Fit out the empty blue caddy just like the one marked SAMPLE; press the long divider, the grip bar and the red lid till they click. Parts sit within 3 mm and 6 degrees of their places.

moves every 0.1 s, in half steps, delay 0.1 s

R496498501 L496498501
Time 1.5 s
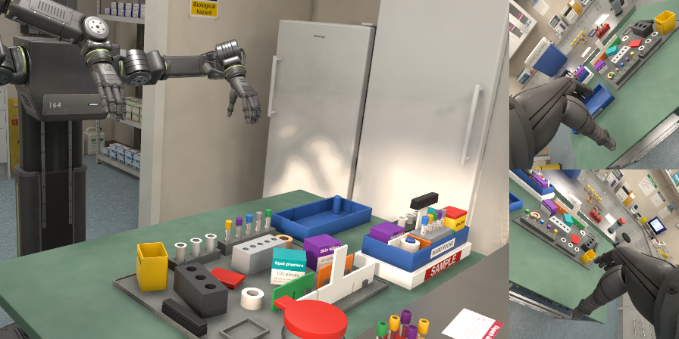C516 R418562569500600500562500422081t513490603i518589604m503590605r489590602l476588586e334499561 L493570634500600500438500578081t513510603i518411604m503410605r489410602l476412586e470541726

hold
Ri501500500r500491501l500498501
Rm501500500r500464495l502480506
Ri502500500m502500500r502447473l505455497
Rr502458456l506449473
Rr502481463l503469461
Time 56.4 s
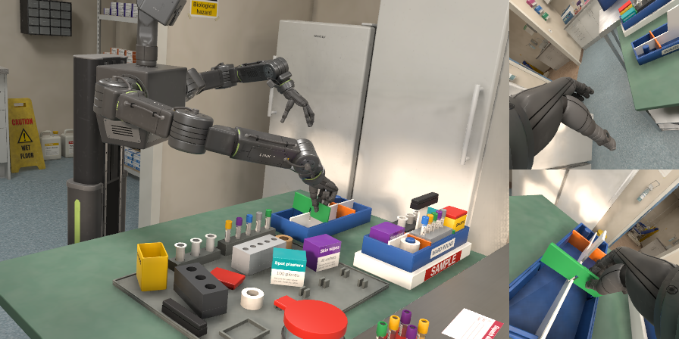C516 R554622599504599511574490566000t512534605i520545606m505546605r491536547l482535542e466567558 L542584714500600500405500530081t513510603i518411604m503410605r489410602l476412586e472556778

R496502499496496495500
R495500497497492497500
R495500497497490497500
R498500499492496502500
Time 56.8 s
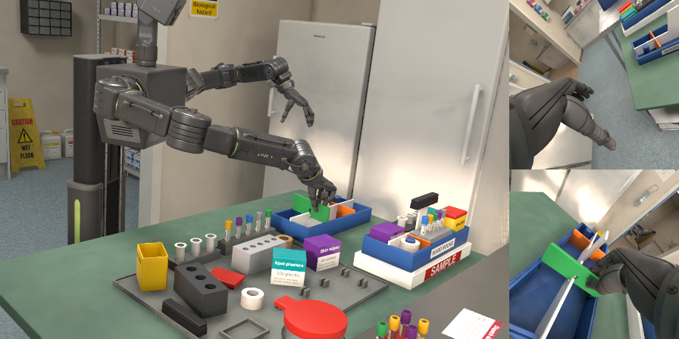C516 R553622599506599509573489568000t513534605i520545606m505546605r491536547l482535542e465567557 L542584714500600500405500530081t513510603i518411604m503410605r489410602l476412586e472556778

R501502504489504505500
R501502504
R499502502496504501500
R496502499500500500500
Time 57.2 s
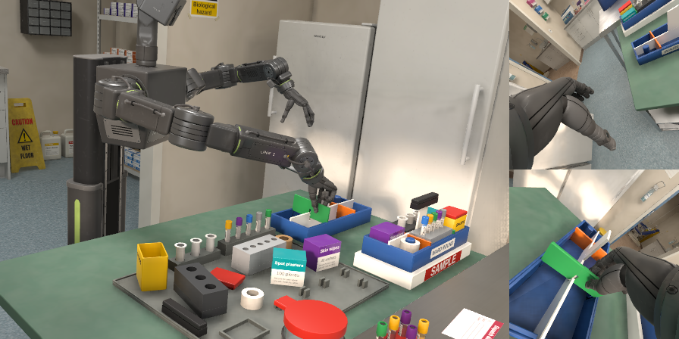C516 R554623599504600505573494568000t513534605i520545606m505546605r491536547l482535542e466566558 L542584714500600500405500530081t513510603i518411604m503410605r489410602l476412586e472556778

hold
hold
R498498499
hold
Ri494476486
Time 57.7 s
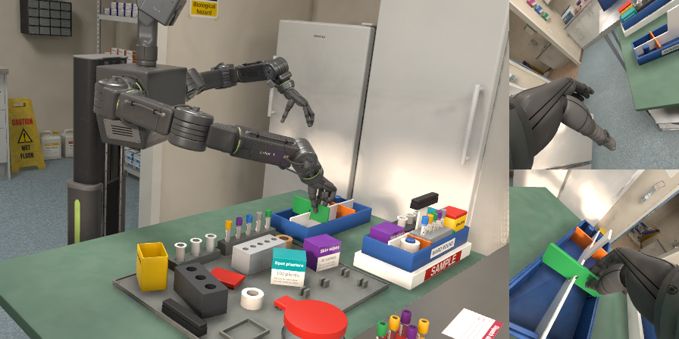C516 R553623599504600505573493568000t513534605i520545606m505546605r491536547l482535542e466566558 L542584714500600500405500530081t513510603i518411604m503410605r489410602l476412586e472556778

R498500499
R498510499
R498522499
R498534499
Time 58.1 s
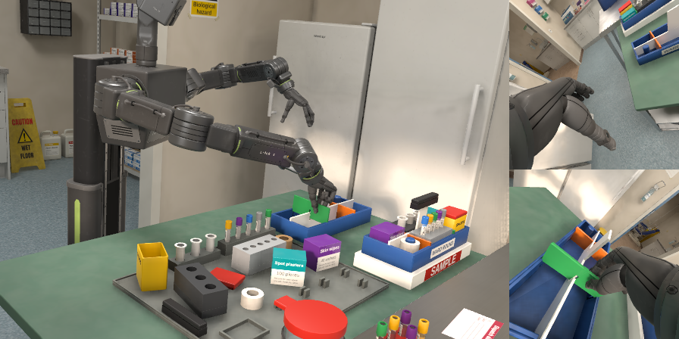C516 R553624600504600505573493568000t512534605i519545606m505546605r491536547l482535542e466567559 L542584714500600500405500530081t513510603i518411604m503410605r489410602l476412586e472556778

R498538499
R498534499
R498526499t505529485i496482491m499486492
R498516499t502510497i499494498m500495498
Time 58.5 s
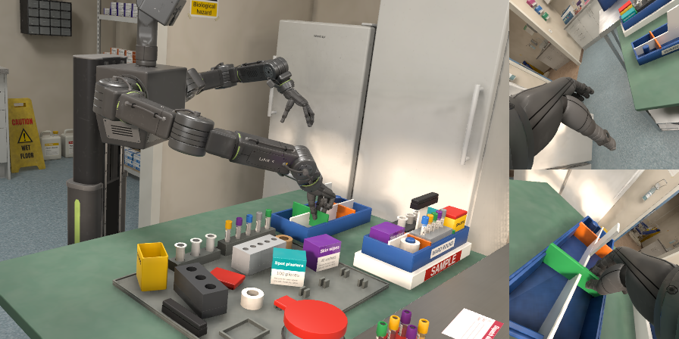C516 R553629600504600505573493568000t512534605i519545606m505546605r491536547l482535542e467570559 L542584714500600500405500530081t513510603i518411604m503410605r489410602l476412586e472556778

Rt500499500i500501500m500501500
R498504499t500499500
Rt500499500i499502500m499502500
Rt500499500i499502500m500502500
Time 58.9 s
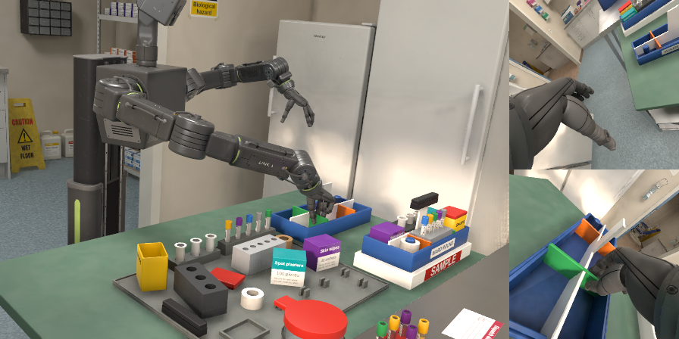C516 R553631599504600505573493568003t512531605i520547606m505547605r491536547l482535542e467571560 L542584714500600500405500530081t513510603i518411604m503410605r489410602l476412586e472556778

Rt500495499i500506499m500506499r500499501l500500501
Rt500493499i500507499m500507499l501498502
Rt500495500i501505500m500504500r500498505l500499503
Rr500499503l501498505
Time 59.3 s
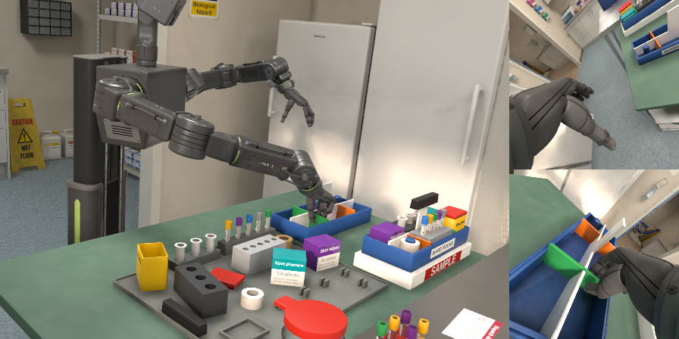C516 R553631599504600505573493568012t512527605i519551605m505552605r491535548l482535543e467571560 L542584714500600500405500530081t513510603i518411604m503410605r489410602l476412586e472556778

Rr500499506
R498494499t500498500i500502500m500502500l500500503
R498470499t500493499i500507499m500508500r500500504l500500502
R495440497t500487500i500513500m500513500e495460491
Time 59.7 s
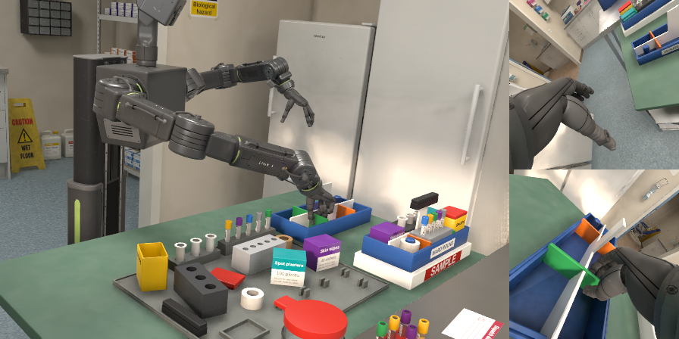C516 R553631599504600505573493568017t512524605i520554606m505554605r491534554l482533548e467571560 L542584714500600500405500530081t513510603i518411604m503410605r489410602l476412586e472556778

R487408485500508500500t500484500i500516500m500516500
R476394470500518500500t500482500i500517500m500517500l501500501
R461408447500532500500t500484500i500515500m500515500
R450434431501542502500m500509500
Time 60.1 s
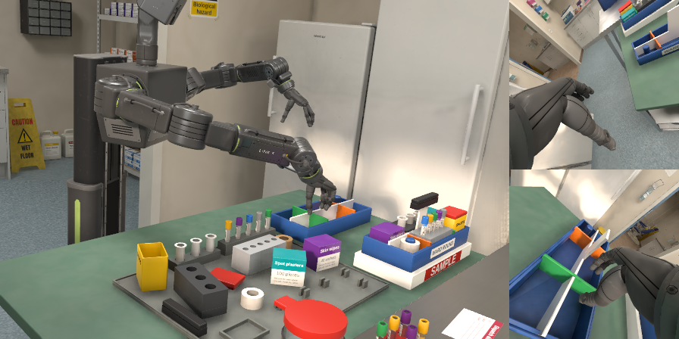C516 R552620598505600505575493566052t512508605i520572606m505572605r491534556l482533550e465563556 L542584714500600500405500530081t513510603i518411604m503410605r489410602l476412586e471555778

R442464419499548502500
R439486414499552502500e433450449
R439498414499554502500e432454456
R438504412501554502500e434466459
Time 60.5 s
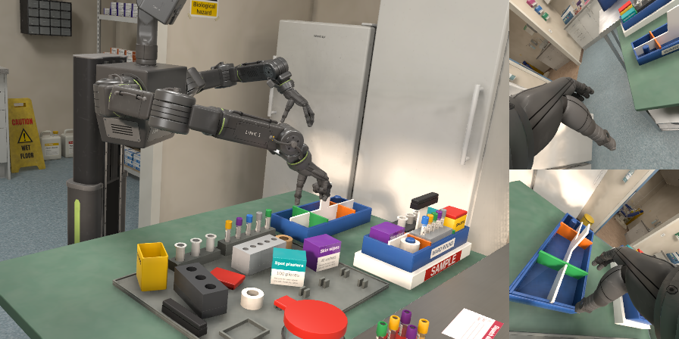C516 R544612585505600502590494544071t512497605i520581606m505581605r491534556l482533550e452552546 L542584714500600500405500530081t513510603i518411604m503410605r489410602l476412586e471555778

R438506412501554502500e435474463
R438506412501554504500
R439506414499554504500
R439506414499554504500
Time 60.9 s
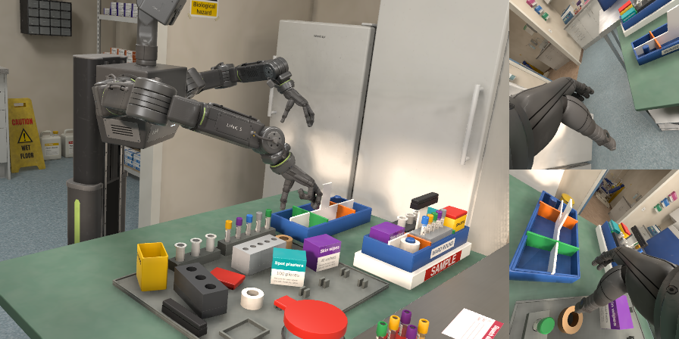C516 R535613571504600501599495516071t512497605i520581606m505581605r491534556l482533550e442549540 L542584714500600500405500530081t513510603i518411604m503410605r489410602l476412586e472555778

R441506413499554502500
R440506411501554502500
R440506411501554502500
R438506412501554502500e444508481
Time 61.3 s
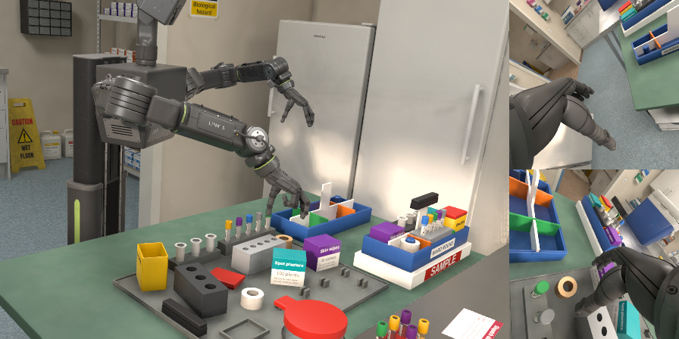C516 R526614558503600500599497488071t512497605i520581606m505581605r491534556l482533550e432550535 L542584714500600500405500530081t513510603i518411604m503410605r489410602l476412586e472555778

R438506412499552502500e447504484
R439506414499552502500
R441506413499552502500
R442506417501552504500
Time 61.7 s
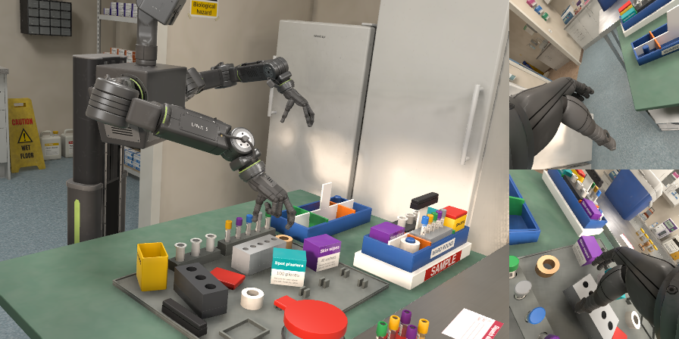C516 R518615546502600500593498464071t512497605i520581606m505581605r491534556l482533550e425551533 L542584714500600500405500530081t513510603i518411604m503410605r489410602l476412586e472555778

R445504422501548504500
R452504431501542502500
R460504443501536502500
R468502455501528502500
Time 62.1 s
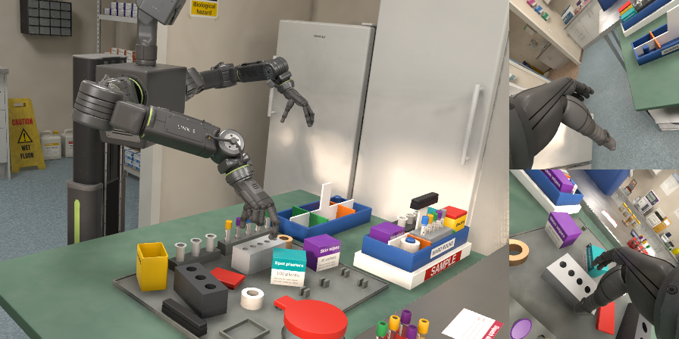C516 R510616534501600500581499441071t512497605i520581606m505581605r491534556l482533550e419553532 L542584714500600500405500530081t513510603i518411604m503410605r489410602l476412586e472555778

R479500471
R487500485498510501500
hold
hold
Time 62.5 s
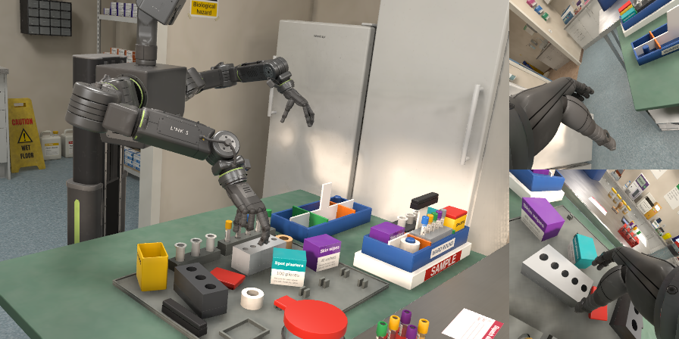C516 R506617528500600500573500432071t512497605i520581606m505581605r491534556l482533550e416554531 L542584714500600500405500530081t513510603i518411604m503410605r489410602l476412586e472555778

hold
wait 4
R501498502
hold
hold
